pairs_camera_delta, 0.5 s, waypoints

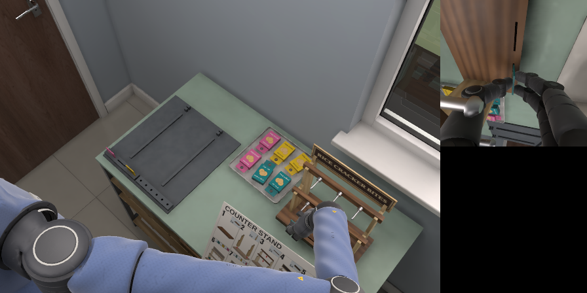R 285 289 1624, -12 24 96, -67 70 -25, 0, tips 0 -12 176, 15 10 178, -15 10 179. Base. Camera 1620, -4 -53 -85

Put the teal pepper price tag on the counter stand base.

position x=+1 y=+2 z=+6 rotation rx=-1.3 ry=+1.5 rz=-0.6 thumb thumb_x=+0 thumb_y=+3 thumb_z=-1 index index_x=+0 index_y=-3 index_z=-1 middle middle_x=+0 middle_y=-3 middle_z=-1 | base forward=+0 left=+0 turn_left=+0.0
